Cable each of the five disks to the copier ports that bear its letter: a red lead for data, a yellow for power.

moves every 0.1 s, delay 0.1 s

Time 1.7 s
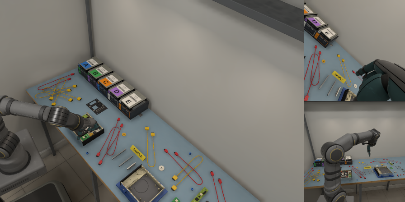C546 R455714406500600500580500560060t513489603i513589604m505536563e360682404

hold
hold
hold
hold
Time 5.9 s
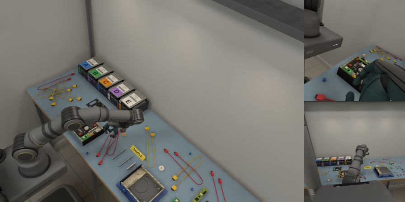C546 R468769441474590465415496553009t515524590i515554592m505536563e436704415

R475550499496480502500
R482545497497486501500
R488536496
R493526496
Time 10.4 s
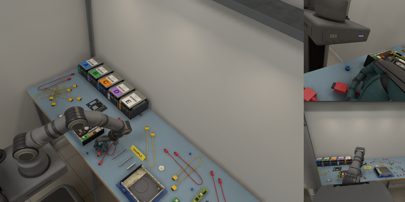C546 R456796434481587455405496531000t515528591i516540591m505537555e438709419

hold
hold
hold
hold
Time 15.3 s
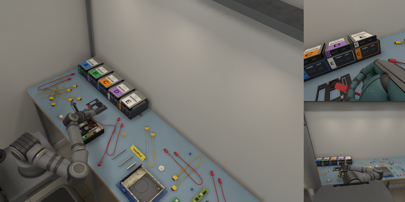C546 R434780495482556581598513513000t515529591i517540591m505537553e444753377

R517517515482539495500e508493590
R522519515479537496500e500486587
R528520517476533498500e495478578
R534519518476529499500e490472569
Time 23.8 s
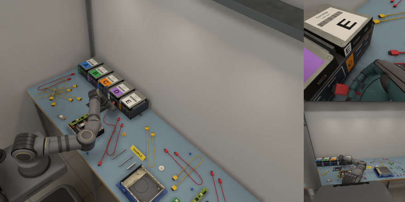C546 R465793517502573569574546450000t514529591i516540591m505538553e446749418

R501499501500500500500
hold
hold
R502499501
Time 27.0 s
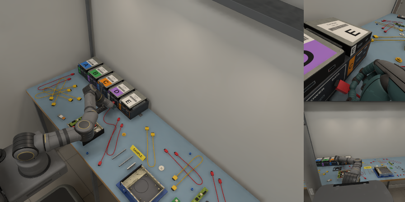C546 R465792517519584551581516444000t513530590i517540592m505537555e442743429

Rm500500499
hold
R499499498
R497499496
R494499493
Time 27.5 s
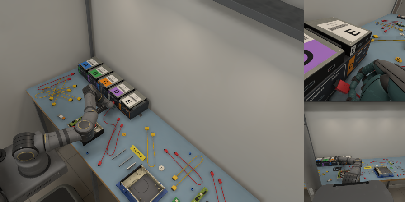C546 R465792517519584551581516444000t513530590i517540592m505537555e442744429

R491500490
R491500490
R492500491
hold
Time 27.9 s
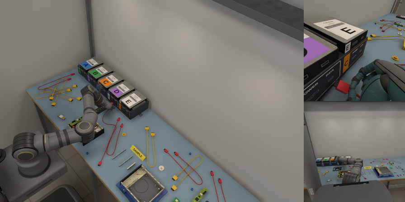C546 R462792515519584551581516444000t513530590i517540592m505537555e443743427

hold
hold
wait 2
R502499498 B500502500
R503499495 B501505500
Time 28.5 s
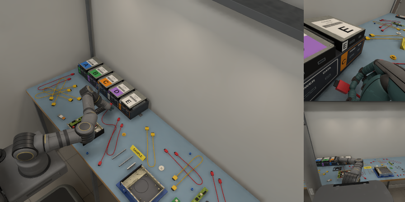C546 R461792514519584551581516444000t513530590i517540592m505537555e443743426

R505499492 B501508500
R507500490 B502511500
R509500487 B502513500
R511500486e506502484 B502515500
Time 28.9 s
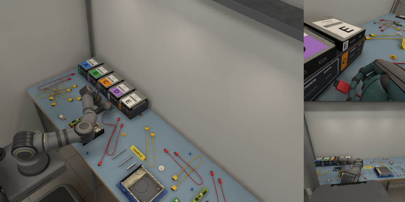C546 R461792514519584551581516444000t513530590i517540592m505537555e443743426

R512500485e506501484 B502515500
R512499484e506502483 B502514500
R511499485 B502512500
R510499487 B502511500
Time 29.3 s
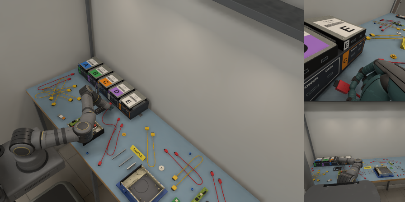C546 R461792515519584551581516444000t513530590i517540592m505537555e441743426

R507499490 B502508500
B501505500
R503500496
hold
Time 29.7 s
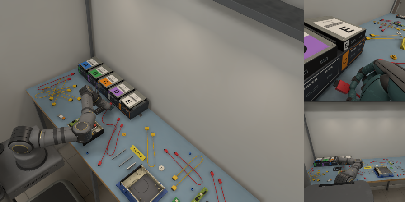C546 R461792514519584551581516444000t513530590i517540592m505537555e440743426

hold
hold
hold
R501500500498500502500
R502500501496499505500
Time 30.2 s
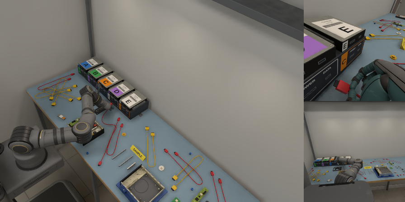C546 R461792514519584551581516444000t513530590i517540592m505537555e440743425

R505500502491498511500
R507500502486497516500
R509500503484497519500
R509500504484497519500
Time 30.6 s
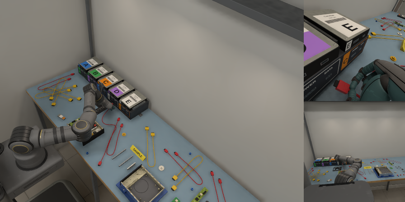C546 R463792514509590543580519443000t513530590i517540592m505537555e439742428

R508500504487498515500
R506500504492499511500
hold
R502500501498500503500
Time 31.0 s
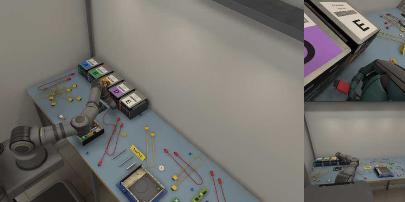C546 R464792515493595531578524442000t513530590i517540592m505537555e437741435

hold
hold
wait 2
R501499501
R502499501
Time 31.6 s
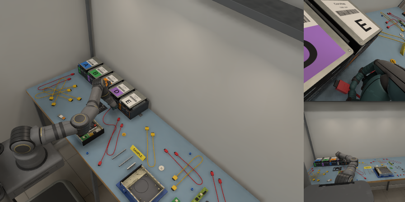C546 R465793515491595529577525442000t513530590i517540592m505537555e436741436

R503499502
R503499503
R504499503
R504499503
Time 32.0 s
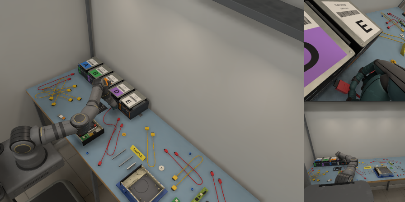C546 R465792516491595529577525442000t513530590i517540592m505537555e436741437

R503499502500501500500
R502500501500503500500
R501500500500509500500
R500500500500516500500
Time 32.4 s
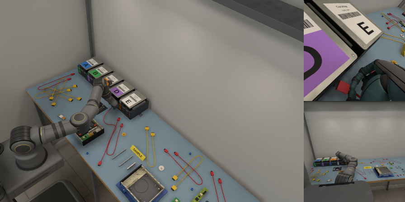C546 R466792516492595530577525441000t513530590i517540592m505537555e435741438

R498500501500521500500t502505498i501494495
R497500501500525500500t502506498m500500499
R496500503500526500500t502507497i501493494
R495499504499525500500t503508497i502492494m500501499
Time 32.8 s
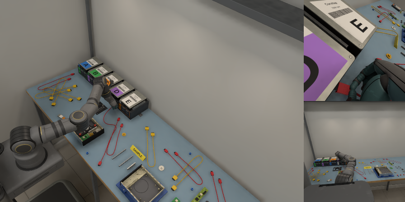C546 R466792516498595531563525426000t513530590i516540592m505537554e432741444

R496499506499520501500t503508496i502491493
R498499507498513501500m500500499
R501499506498504502500
R502500506498497502500
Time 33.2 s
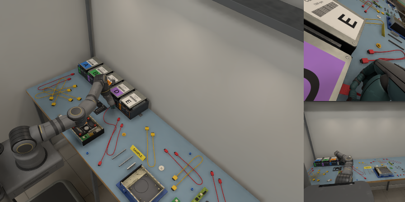C546 R464792517503595530548525416000t513530590i516540592m505538553e429741449

R503500505499489501500
R504501505499482501500e506502492
R504501504500477500500e511502487
R504501504500475500500e511501485
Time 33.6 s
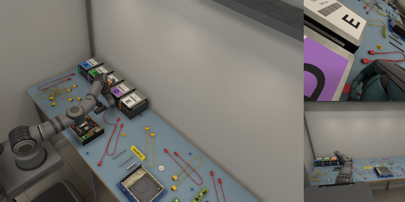C546 R464792518500596528553524419000t513532589i516541592m505538553e428741449

R503500504500474500500t502505498e512500484
R503500504500474500500e511499485
R503500504500477500500e509500487
R503499504500481500500
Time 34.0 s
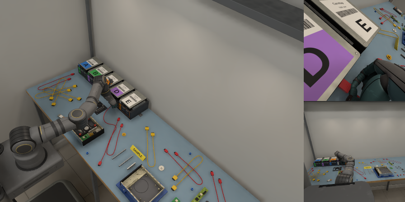C546 R464792518493596527572524435000t514533589i516541592m505538553e432741444

hold
hold
hold
hold
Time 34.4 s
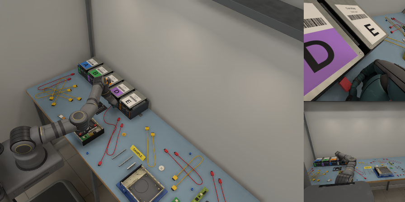C546 R465792518489596525581524446000t514533589i516541592m505538553e434741441

hold
R501500504499501500500t502508496i503488491
R501500505498504499500t502510495i503487490
R502500507497507499500i503487489
R503499508497508498500t502510494
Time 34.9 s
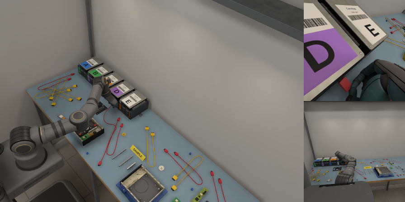C546 R465792518489596525581523446000t514533589i516541592m505538553e433741442

R504500508497506499500
R504500507
hold
hold
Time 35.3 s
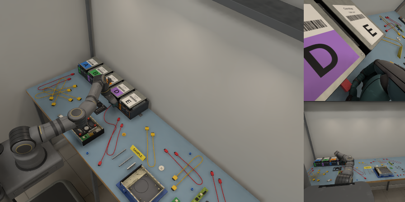C546 R465791519492597522577521440000t514533589i516541592m505538553e431741446

R505501506
hold
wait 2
R503501505
R502501503
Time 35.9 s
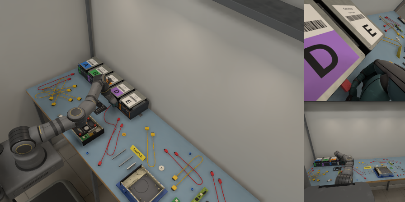C546 R465791519492597522577520439000t514533589i516541592m505538553e430741446

R500501502t502506496i502492493m500500502
R499501501t501499500i500503498m500499506
R499501500t501494501i499511500
Rt500492502i498512501m500500507
